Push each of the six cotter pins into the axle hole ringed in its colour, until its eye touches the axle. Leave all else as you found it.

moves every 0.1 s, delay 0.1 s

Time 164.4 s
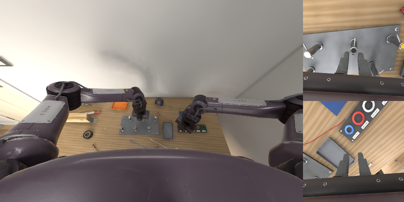C558 R552671302500600500570500429019e614567281 L483682323500600500598500480019e422576303 E500557

L495496494500501500500
L482487492500505500500
L467479491500509500500
L449482489500513500500
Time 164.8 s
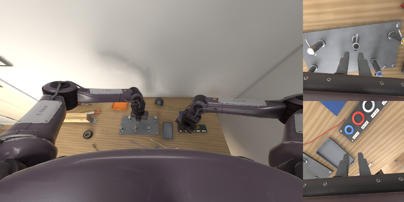C558 R552671302500600500570500429019e614567281 L480679321500600500597501477019e418574302 E500557

L437489488500517499500
L433495487499518499500e452479471
L433498487499518500500
L434499488500518500500
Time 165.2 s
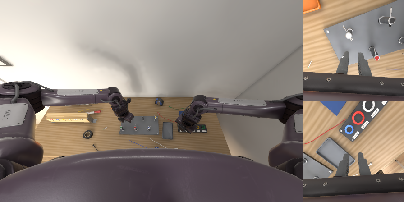C558 R552671302500600500570500429019e615567281 L455674317500600500589500454019e397565292 E500557

L434500487500518500500
L434503487500518500500
L436508488500518500500
L444520489500516500500
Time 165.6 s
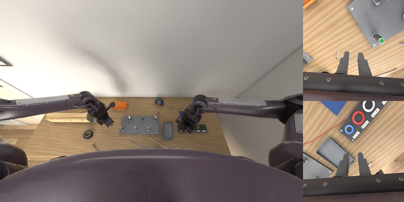C558 R552671302500600500570500429019e615567281 L425674312501600500573500432019e380559273 E500557

L456530491500513501500
L475526495500508501500
L492516498
L500507499
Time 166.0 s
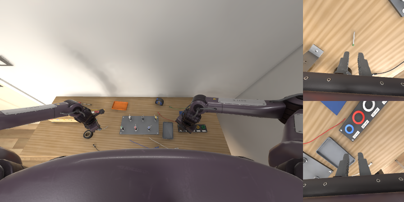C558 R552671302500600500570500429019e615567282 L406685308500600499559499419019e378560267 E500557

L501501499
hold
hold
hold
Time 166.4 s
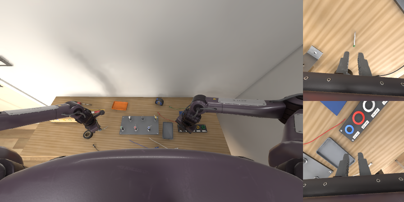C558 R552671302500600500570500429019e615567282 L405687308500600500558500419019e378561267 E500557

hold
L502499500
hold
L502499500
